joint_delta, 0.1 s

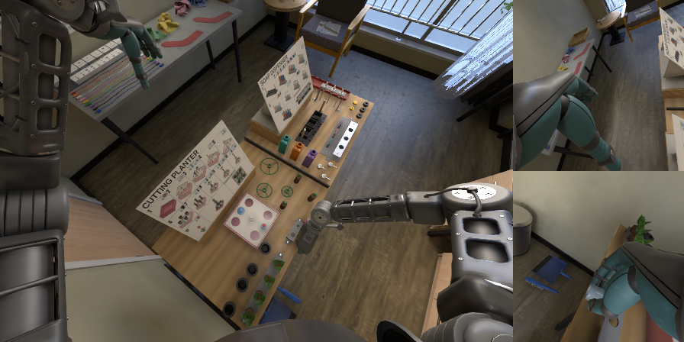R joints 61 56 -122 109 97 -45 -99, 196 -222 66, -3 -5 -100, -76 65 -1, 19, tips 15 28 124, 24 62 125, 7 62 126, -10 41 58. L joints 79 27 -43 77 50 -94 22, 679 185 600, 0 0 -100, -98 18 0, 96, tips 15 12 123, 21 -106 124, 4 -106 125, -13 -107 122. Torso joints 553. Base. Head -10 66. Camera 219 -10 893, 40 -7 -91, -17 -99 0

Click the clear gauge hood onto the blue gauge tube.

R501546510579455566539485t503528490i498487496m499485494r500500499 B500500500 E501500
